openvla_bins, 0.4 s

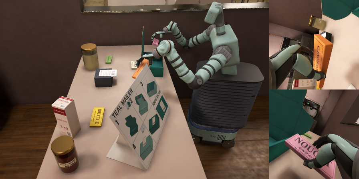R 192 -435 1796, -33 92 21, -94 -31 -15, 45, tips 13 10 105, 18 68 105, 3 68 105. L 54 -139 1272, -34 89 31, 85 43 -30, 55, tips 13 -5 105, 17 -74 105, 3 -71 105. Base. Camera 851, -1 -80 -59

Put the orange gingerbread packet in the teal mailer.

124 125 134 135 144 86 96 128 128 128 128 128 128 128 128 128 165 113 176 118 122 124 128 128 128 128 128 128 128 128 128 128 128 128 128
